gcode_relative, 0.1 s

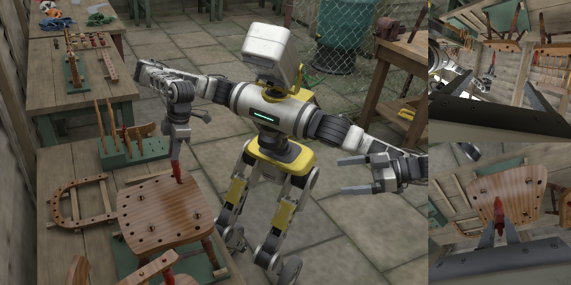R 427 -136 435, 13 -8 -99, 52 85 0, 21. L 254 328 474, 38 -86 -34, 91 41 0, 110. Base. Camera 1049 451 1089, -67 -47 -58, -59 81 3

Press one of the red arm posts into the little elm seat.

T1 G91 G1 X14.8 Y24.7 Z-0.3 A0.0 B0.0 C0.0 S0.0
